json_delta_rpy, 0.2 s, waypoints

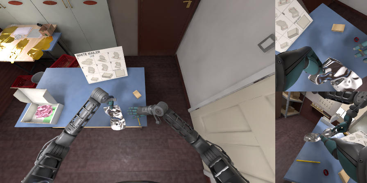R 379 -26 869, 1 8 -100, 14 99 8, 30, tips 56 104 75, 27 144 96, 4 154 102, -18 145 97. L 432 203 910, -50 0 -87, -87 -1 50, 0, tips 15 -38 126, 17 -51 125, 6 -45 65, -10 -42 57. Base. Head 0 64. Camera 222 0 1620, 44 0 -90, 0 -100 0

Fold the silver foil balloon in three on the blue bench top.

{"right": {"position": {"x": -0.7, "y": 0.2, "z": 0.0}, "rotation": {"roll": 0.0, "pitch": 0.1, "yaw": 0.0}, "grip": 0.30, "thumb": {"thumb_x": 0.0, "thumb_y": 0.2, "thumb_z": 0.1}, "index": {"index_x": 0.1, "index_y": 1.3, "index_z": -1.2}, "ring": {"ring_x": 0.1, "ring_y": -0.5, "ring_z": 0.0}}, "left": {"position": {"x": 30.0, "y": 0.9, "z": -13.0}, "rotation": {"roll": 0.0, "pitch": -2.9, "yaw": 0.0}, "thumb": {"thumb_x": 0.5, "thumb_y": -13.5, "thumb_z": -4.1}, "index": {"index_x": 1.5, "index_y": 9.0, "index_z": -3.3}, "middle": {"middle_x": 0.0, "middle_y": -0.1, "middle_z": 0.0}, "ring": {"ring_x": 0.0, "ring_y": 0.9, "ring_z": 0.6}}, "base": {"forward": 0.0, "left": -0.6, "turn_left": 0.0}}
